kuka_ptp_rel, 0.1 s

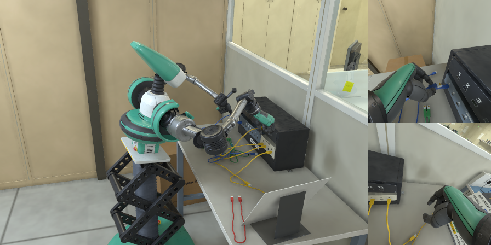R joints 145 83 -118 124 -111 85 -97, 485 -345 1048, 14 15 -98, 76 -65 0, 14, tips 15 26 124, 16 67 126, 6 44 74, -10 40 66, -22 39 59. L joints 115 30 -116 101 -125 92 -10, 608 164 933, 59 -7 -80, -11 -99 0, 1, tips 16 -35 124, 16 -58 125, 7 -45 63, -10 -43 56, -22 -42 50. Torso joints 212. Base. Camera -487 -1559 1776, 37 83 -41, 91 -41 0

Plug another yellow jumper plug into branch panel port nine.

L: PTP_REL {A1 -1.42, A2 -2.44, A3 -0.85, A4 -4.11, A5 0.96, A6 -1.97, A7 -1.28}
L: GRIP(0.0)
